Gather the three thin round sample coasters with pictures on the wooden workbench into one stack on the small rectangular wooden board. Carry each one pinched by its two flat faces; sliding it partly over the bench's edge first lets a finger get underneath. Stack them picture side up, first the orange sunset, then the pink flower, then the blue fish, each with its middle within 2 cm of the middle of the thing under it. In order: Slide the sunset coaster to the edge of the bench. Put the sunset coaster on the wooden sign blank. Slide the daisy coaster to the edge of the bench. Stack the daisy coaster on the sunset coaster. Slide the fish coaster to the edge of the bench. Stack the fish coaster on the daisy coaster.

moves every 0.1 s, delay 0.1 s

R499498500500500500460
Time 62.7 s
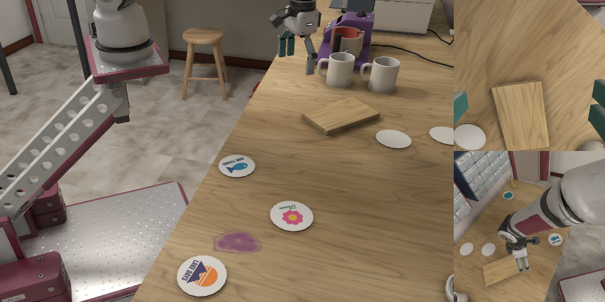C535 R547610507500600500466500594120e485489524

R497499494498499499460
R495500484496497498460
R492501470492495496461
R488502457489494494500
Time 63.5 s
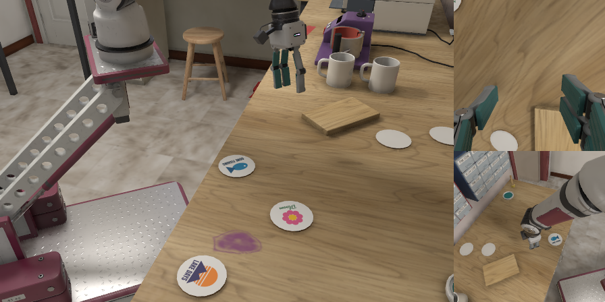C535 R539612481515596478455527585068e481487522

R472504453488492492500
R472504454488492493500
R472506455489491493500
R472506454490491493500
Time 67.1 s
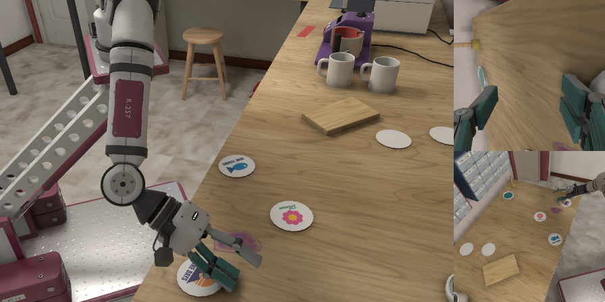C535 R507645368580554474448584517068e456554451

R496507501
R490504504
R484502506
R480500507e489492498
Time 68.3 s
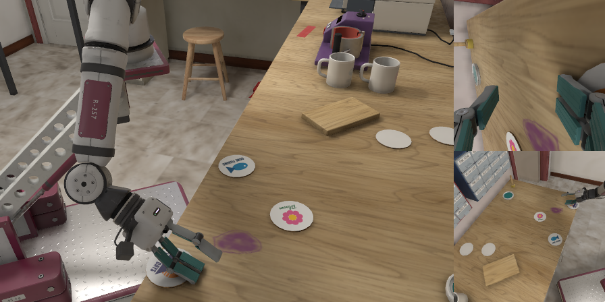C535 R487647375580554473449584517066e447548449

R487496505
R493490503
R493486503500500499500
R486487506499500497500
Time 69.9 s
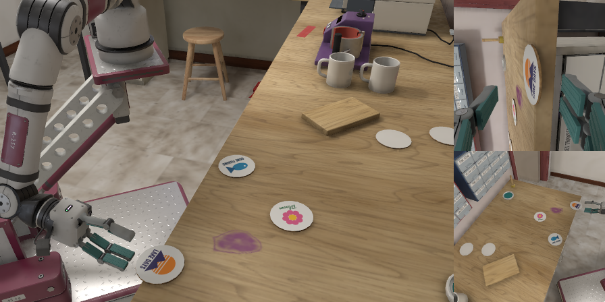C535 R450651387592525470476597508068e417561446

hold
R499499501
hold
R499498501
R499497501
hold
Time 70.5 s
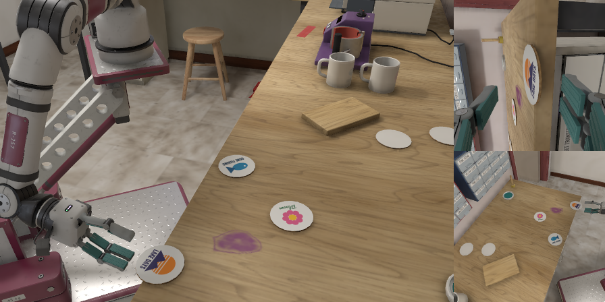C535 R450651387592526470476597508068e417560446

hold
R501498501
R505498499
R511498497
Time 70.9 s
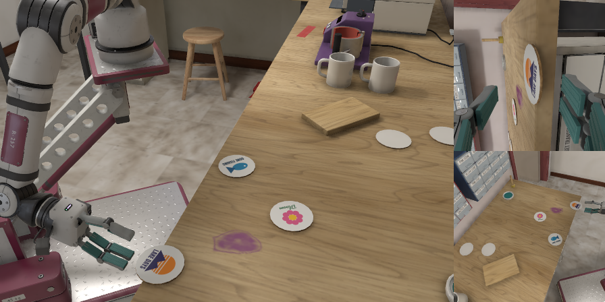C535 R451651387592526470476597508068e417560446

R516498495
R519498494
R517498495
R513498496
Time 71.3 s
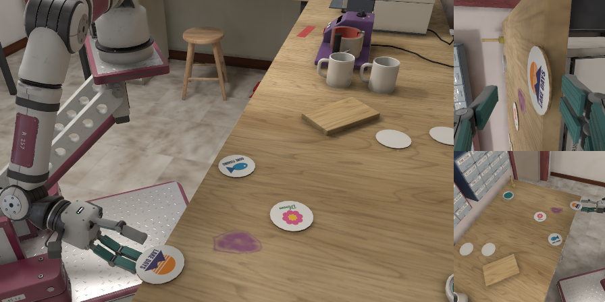C535 R458650385592526470476597508068e420560445

R507498498
hold
hold
R500498501500500500460
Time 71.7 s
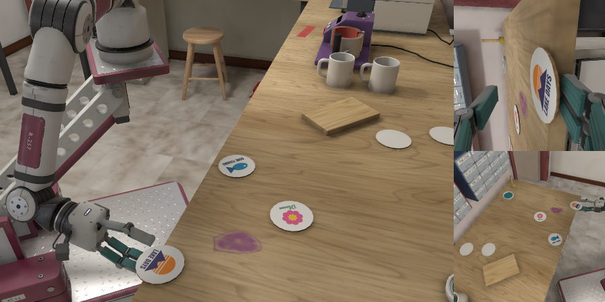C535 R460650384592526470476597508068e422560445

R500498501500500500460
R500498500500500500460
R500498500500500500460
R499498501500500500473
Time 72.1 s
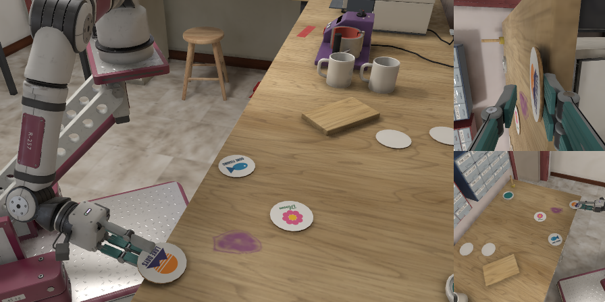C535 R461650384592526470476597509025e423560445

hold
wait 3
R500499501
hold
hold
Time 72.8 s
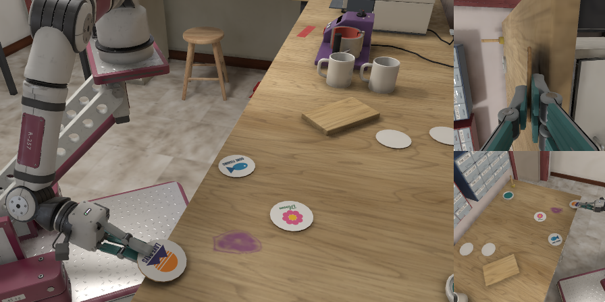C535 R460650384592526470476597509003e423560445

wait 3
R500497500
hold
hold
R500499501
hold
R500497501
R500487501
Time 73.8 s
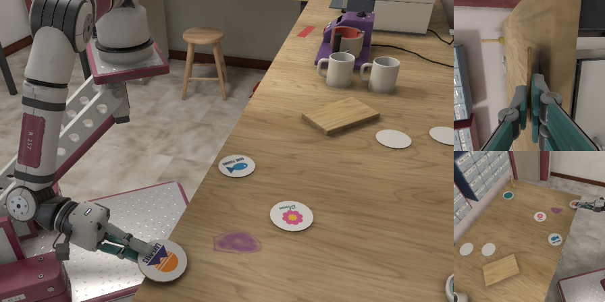C535 R461650384592526470476597509003e423560445

R502477503
R509472512500499501500
R518473523500498501500e511465505
R528481533500497500500e515469506
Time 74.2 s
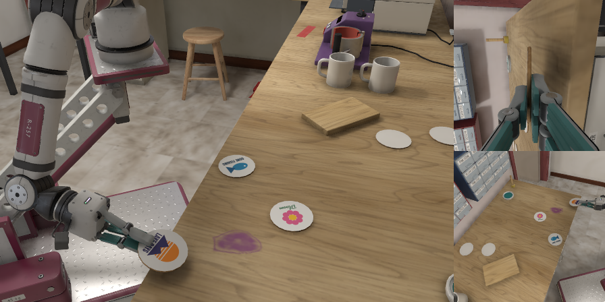C535 R462643386592527470475596508003e425552446

R534491541500495501500e520477505
R537496544500495501500
R536496544500495501500
R537497544500495501500
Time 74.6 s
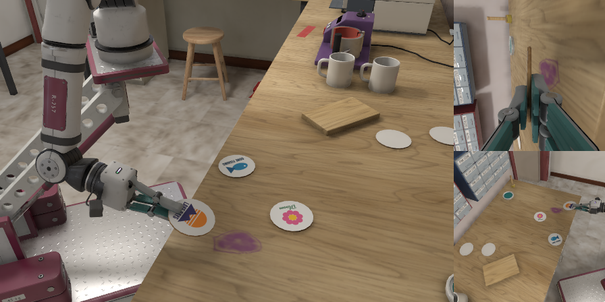C535 R478638404593528475473596507003e435538449

R537497543500495501500
R537496542500495501500
R538496543500495501500
R536496542501496501500
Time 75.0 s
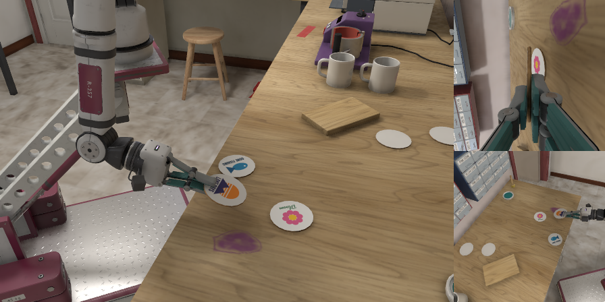C535 R494637422594530481471595505003e446533453

R536496542501496501500
R537496543500495501500
R537497542500495501500e523493511
R536496542500496501500
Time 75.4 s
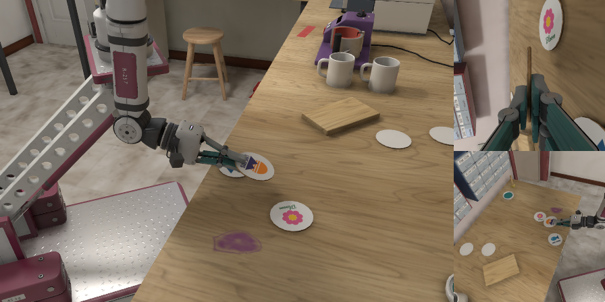C535 R510636441594532487469595503003e457529458

R535496544500496501500
R535496545500496501500
R535496544501496502500
R535496545501495502500
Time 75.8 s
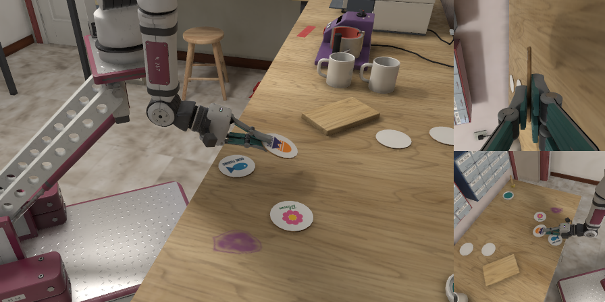C535 R524635457594533491467594502003e466527462

R534496544500495501500
R534496544500496501500e525498518
R535496545500496501500e524496519
R534496544500496501500
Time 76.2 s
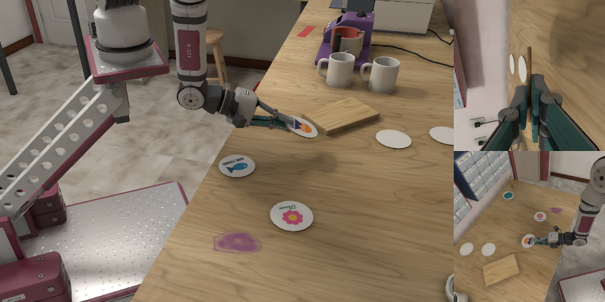C535 R539634476594535498465594500003e478525470

R534497543500496501500
R535496543500496501500
R536496544500496501500
R535496543500496502500e521496526
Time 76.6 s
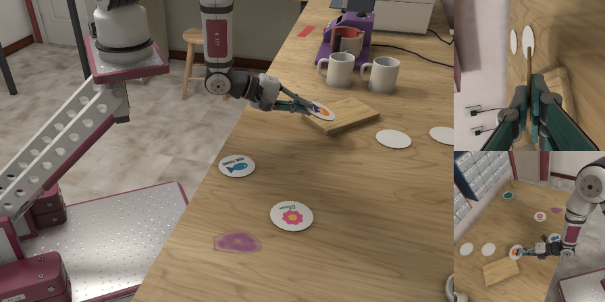C535 R557634497593537504463593498003e492524484

R533495541500496502500e517497523
R526496533500497501500
R517497522500498500500
R508497511
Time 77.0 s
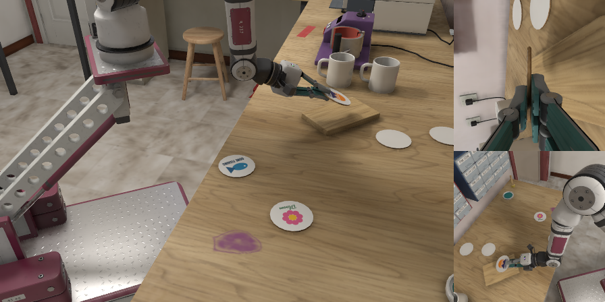C535 R570633513592539509461592496003e498523492

R502498503
hold
R499499500
hold
hold
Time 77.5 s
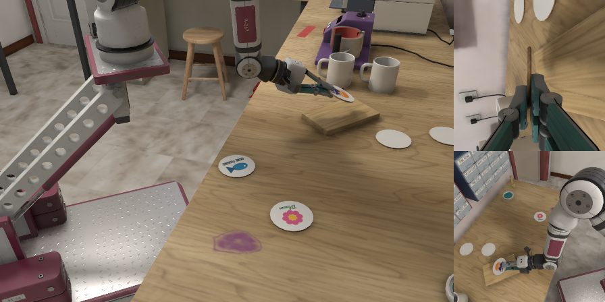C535 R571633515592539509461592496003e499523493

hold
R499498499
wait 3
R504506501
R509513501
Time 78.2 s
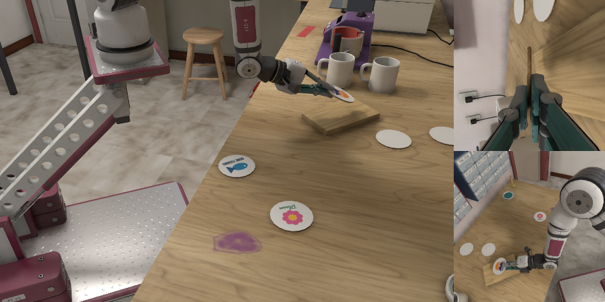C535 R571633514592539509461592496003e499524493

R512517502
R511517501
R507514501
R503509501
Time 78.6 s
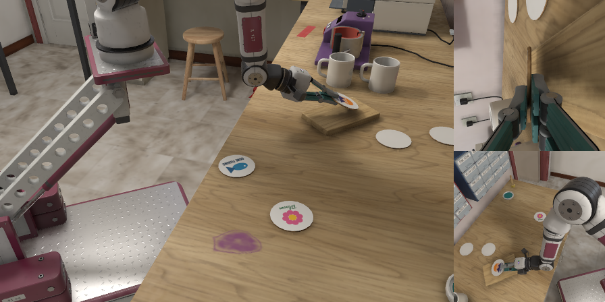C535 R576640515592539509461592496003e503531493

R500503500
R499500500
hold
hold
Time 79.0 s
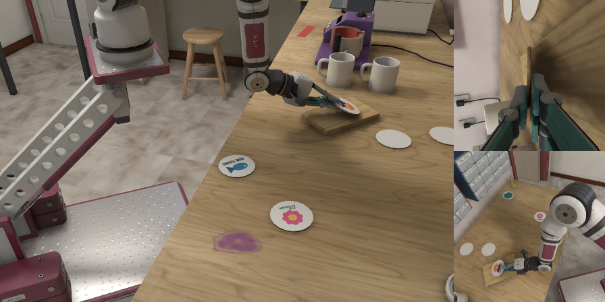C535 R577643515592539509461592496003e504533493

hold
hold
R499498500500500500520
hold
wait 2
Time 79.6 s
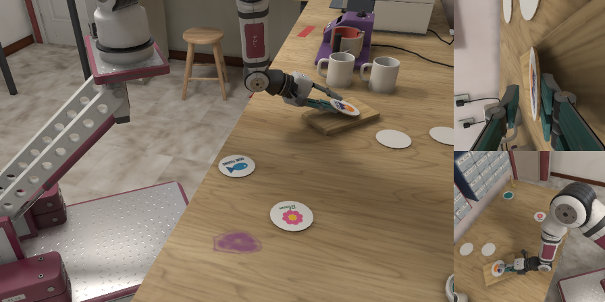C535 R577643515592539509461592496026e504533493

R500499501500500502500
R500499501500500506500
R499499500499500510500e496483506
R499500500498500515500
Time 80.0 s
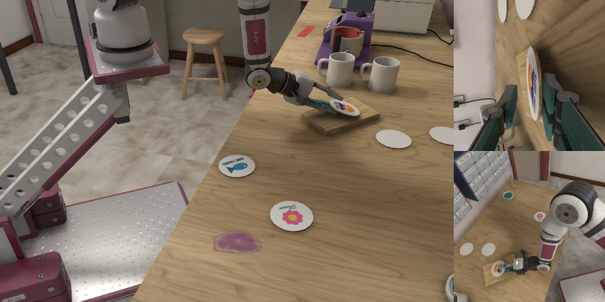C535 R577643515588546509454589495026e503530495

R499501500498500518500
R498501501498500520500
R495500499498500519500
R492499500498500518500
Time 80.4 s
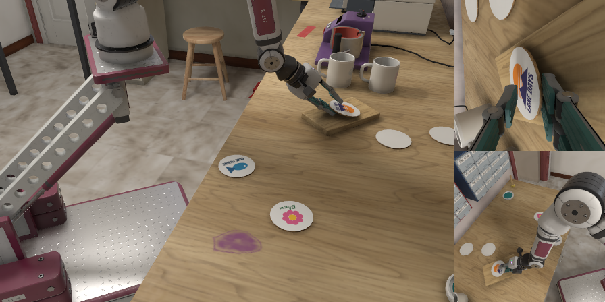C535 R576644515572569508432573493026e502519502

R487492498498500514500
R482480499499500509500
R481474498499500504540
R484474499500500501540
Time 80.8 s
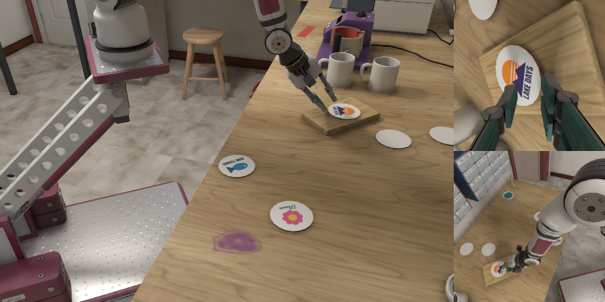C535 R570638514561579506422562492026e497508506

R490482499500500500540
R495490499500500500531
hold
hold
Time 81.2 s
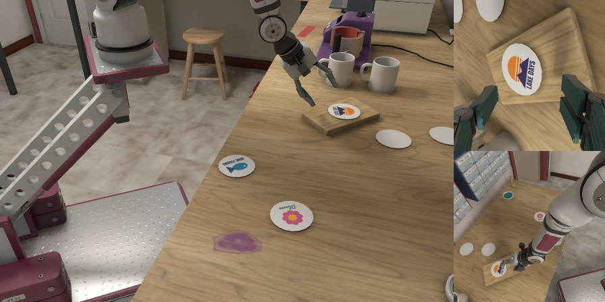C535 R567633514561579506422562492068e493504506

R500499501
hold
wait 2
R495497490500501499500
R491495478500502498500e489499483
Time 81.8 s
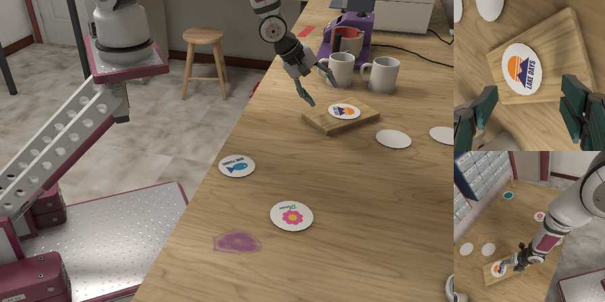C535 R567633514561579506422562492068e493504507

R487494464500504496500e483499474
R484493454499506495500e479500470
R481493449499506495500e477501469
R481494449500506495500e476502469
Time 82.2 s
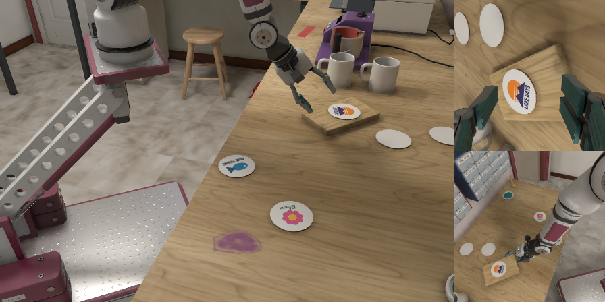C535 R562632499565576502424565496068e487504497

R481496448500506495500e476505469
R482497448499506495500e476507470
R481498447499507495500e475508471
R481499447499507495500
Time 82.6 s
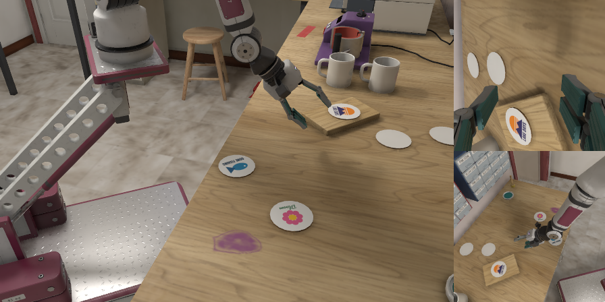C535 R553630474571570494430571503068e473507480

R481501449499506495500
R481501447499506495500
R481503448500507495500
R481504448499507495500e474519474
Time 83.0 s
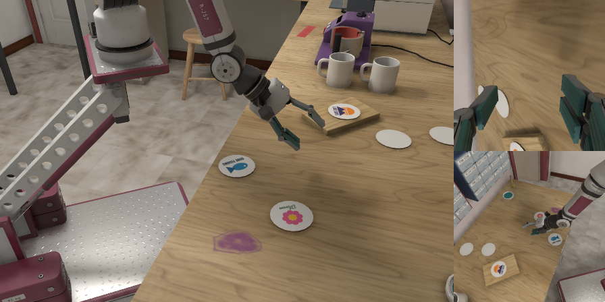C535 R545631451575565487436576509068e462512469

R481506449499506495500e474521475
R481506448499506494500e475522477
R482507450499506494500e477524479
R481508452499506495500e479524481
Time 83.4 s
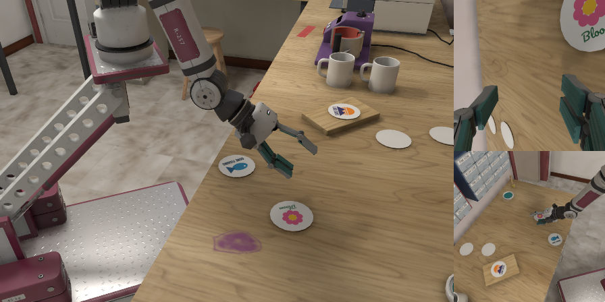C535 R538635428579558479443581514068e451522459

R485507462500505497500e484519486
R490504474500504498500e490514491
R495501487
R498499497499501499500
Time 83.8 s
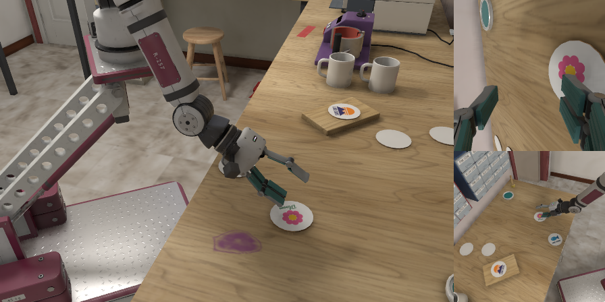C535 R532638413580555474448584517068e446528455

hold
hold
hold
hold
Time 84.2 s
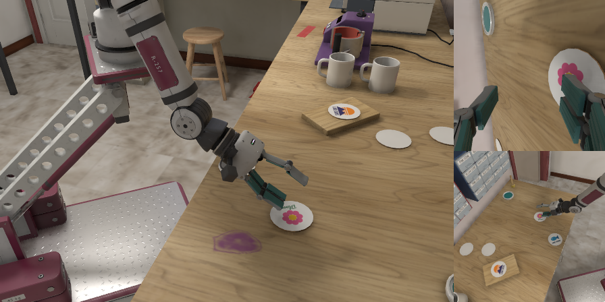C535 R532638413580554474448584517068e446528455

hold
R500498502
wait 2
R500498501
hold
R505499499
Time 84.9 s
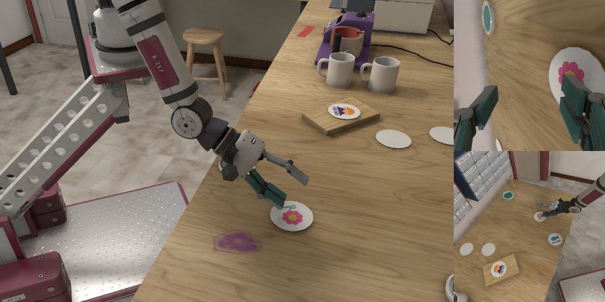C535 R532638414580554474448584517068e447528455

R514502496
R527505492
R540508488
R540510487
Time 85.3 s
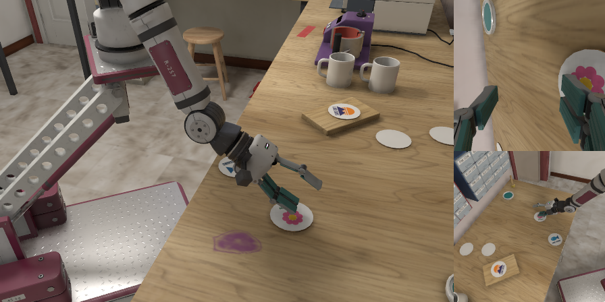C535 R541640411580554474448584517068e450532454

R531510490
R517510494
R507511498e505515498
R498509501e500509498
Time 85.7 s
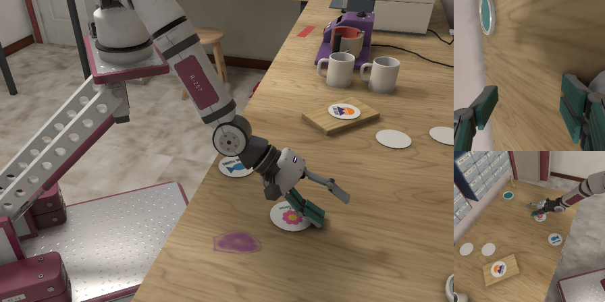C535 R553646407580554474448584517068e458543453

R490504504e495501498
R483502506
R478500507
R477500508
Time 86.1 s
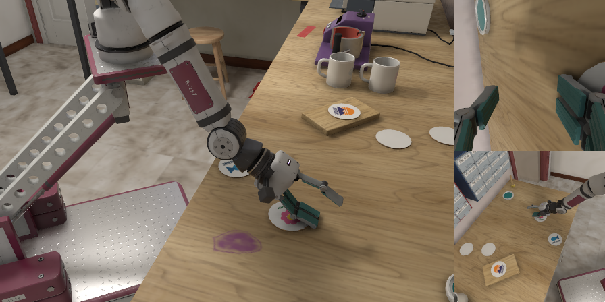C535 R547647409580554473449584517067e456541453

R477500509
R476500509
R476500508
R476500508
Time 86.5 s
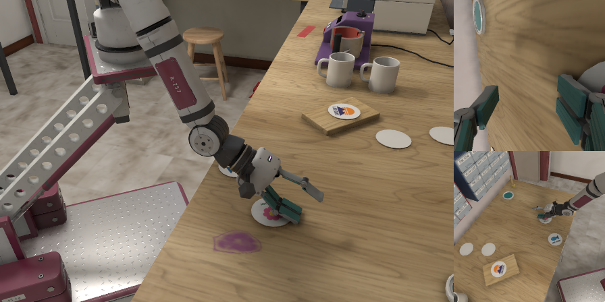C535 R539647412580554473449584517066e453538453

R477500508
R477500508
R477500508
R477500509e485495498
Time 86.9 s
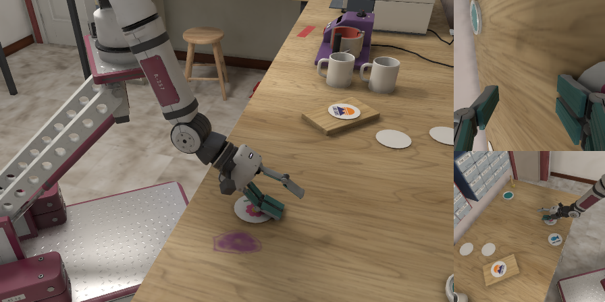C535 R530647414580554473449584517066e448535453

R477500509
R476500508
R476500508
R476500508
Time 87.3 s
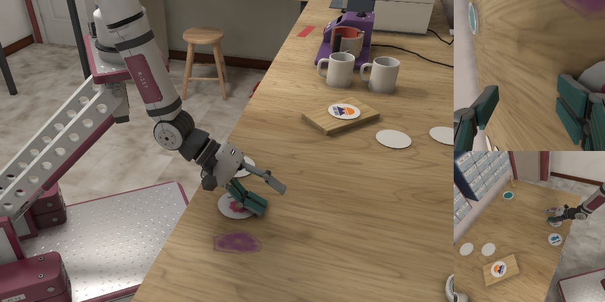C535 R519647418580554473449584517066e442532452

R477500509
R477500509
R476500508
R477500508
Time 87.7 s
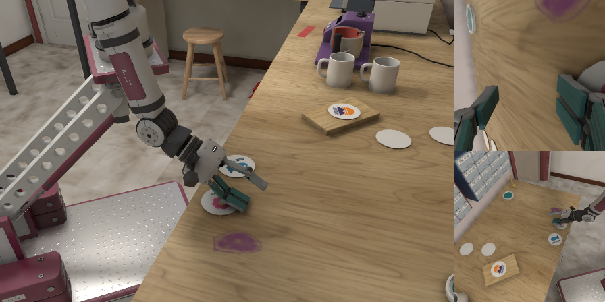C535 R510647421580554473449584517066e437530452

R477500508
R478499508e484498500
R479500508
R485496506
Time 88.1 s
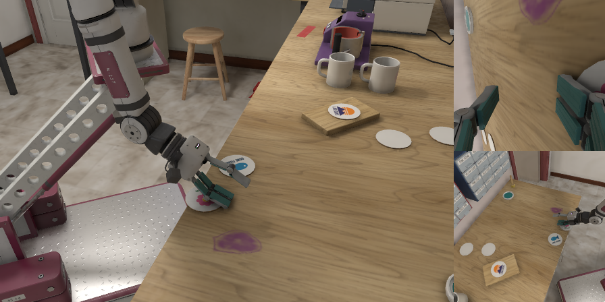C535 R502647424580554473449584517066e431529452

R492490503
R493486502500500499500
R486488505499500497500
R474491509498500494500
